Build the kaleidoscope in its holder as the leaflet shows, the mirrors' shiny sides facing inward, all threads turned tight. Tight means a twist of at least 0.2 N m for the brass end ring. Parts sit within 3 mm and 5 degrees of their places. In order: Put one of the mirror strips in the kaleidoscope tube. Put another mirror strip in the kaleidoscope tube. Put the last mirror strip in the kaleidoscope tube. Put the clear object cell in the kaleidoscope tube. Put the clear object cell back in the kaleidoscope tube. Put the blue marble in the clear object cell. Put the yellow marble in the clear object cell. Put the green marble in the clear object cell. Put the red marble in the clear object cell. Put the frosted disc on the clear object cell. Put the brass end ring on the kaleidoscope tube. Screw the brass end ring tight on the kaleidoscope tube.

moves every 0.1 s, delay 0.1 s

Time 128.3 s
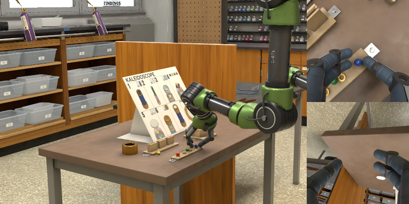C511 R633606786483584552432528433052t500465645i512534646m488534646e674575671 L538625702477586546597520511016t500516645i512484647m488484647e590578609

Lt500497501i500505500m500505500
Lt500497501i500505500m500505500
Lt500501501i500505500m500505500
L500503499t500502500i500505500m500501500
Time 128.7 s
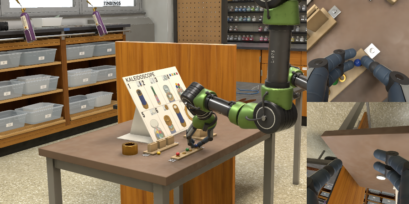C511 R633606786483584552432528433052t500465645i512534646m488534646e674575671 L538625702477586546597521511008t500513646i512489647m488487647e590578609

Li500505500
Lt500497499i500501499m500503499
Lt500493498i500502498m500506498
Lt500490497i500504497m500508497
hold
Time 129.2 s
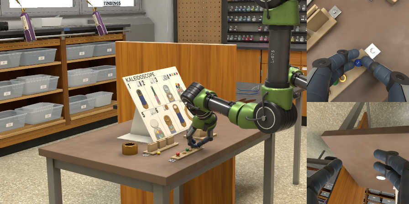C511 R633606786483584552432528433052t500465645i512534646m488534646e674575672 L538625702476586546597521511005t500513645i512494646m488488647e590578609

L500502499
L500498499t500494498
L500493499m500509497
L500483499m500510497
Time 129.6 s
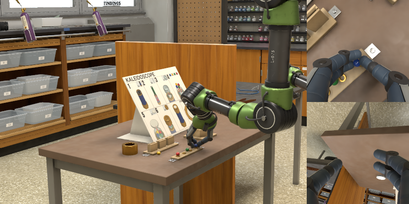C511 R633606786483584552432528433052t500465645i512534646m488534646e674575672 L538625702476586546597521511001t500511645i512497644m488487647e590578609

L500475499t500497499i500498501m500509497
L501475499t500499500i500497502m500507498
L501481499
L501489499
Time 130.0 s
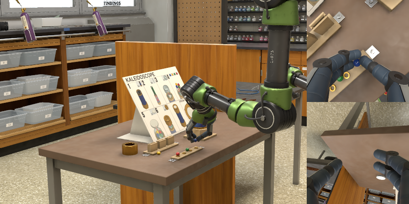C511 R633606786483584552432528433052t500465645i512534646m488534646e674575672 L538618702476586546597521511003t500511645i512496645m488487647e589578609

Lm500506498
hold
hold
L501496503501500499500
L502491509502500498500
